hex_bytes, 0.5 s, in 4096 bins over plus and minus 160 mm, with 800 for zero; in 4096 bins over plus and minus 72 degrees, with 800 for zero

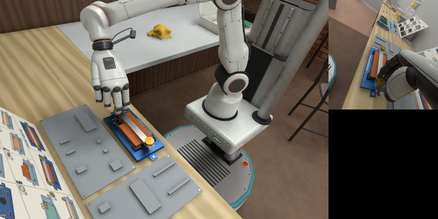R -98 549 607, 2 100 -1, 40 -1 -92, 24, tips 21 41 177, 34 87 178, 9 85 178, -14 57 94, -30 55 85. Base. Camera 616, 8 67 74, 99 -12 0

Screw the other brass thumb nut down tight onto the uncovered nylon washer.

80F7EF7FF7FF7EBD3CF5D81490C7B77EA7757DB7FB7BB7D08018007BD80580E7B8800800800
